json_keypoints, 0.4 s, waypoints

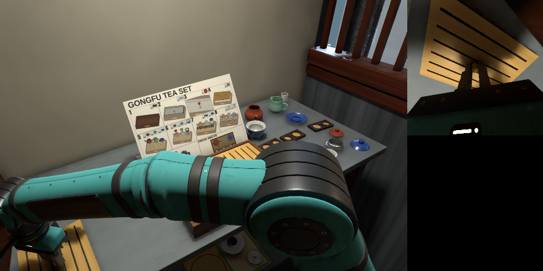R 561 632 821, 0 0 -100, 60 80 0, 15. Camera 76 397 1425, 76 -32 -57, -42 -90 -6
{"arm": {"points": [560.3, 631.7, 941.4, 550.2, 617.9, 821.3, 571.1, 645.9, 821.4]}}

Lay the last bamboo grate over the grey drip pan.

{"arm": {"points": [560.3, 627.1, 968.1, 554.8, 619.5, 848.0, 566.8, 635.5, 848.1]}}
